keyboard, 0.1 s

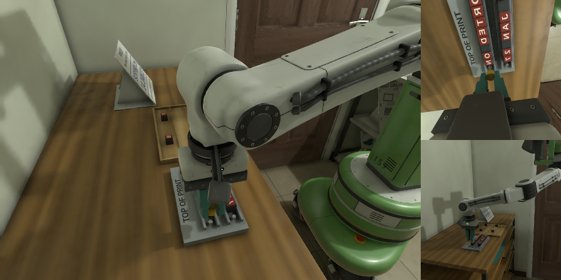R 4 341 274, 0 100 0, 97 0 26, 18. Base. Camera 412, 0 59 81, 100 0 0

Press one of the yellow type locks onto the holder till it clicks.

> x18
